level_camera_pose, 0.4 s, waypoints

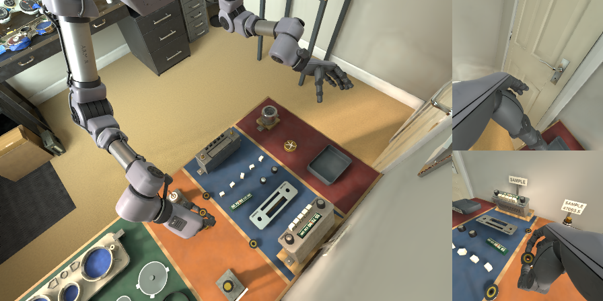R -121 697 176, 27 89 38, 75 5 -66, 13, tips 16 26 108, 22 63 110, 5 43 69, -12 41 61, -27 38 55. L 316 587 542, 38 58 -72, -89 1 -46, 96, tips 15 12 123, 26 -105 124, 5 -106 125, -16 -106 122, -40 -102 103. Base. Camera 778, -7 87 49, 100 8 0
R470674294527589538575505434013t500500500i500500500m500500500r500500500l500500500 L579647385538558428411501454096t500500500i500500500m500500500r500500500l500500500 B500500500

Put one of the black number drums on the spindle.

R458665299507588546597505475009t501502499i500496498
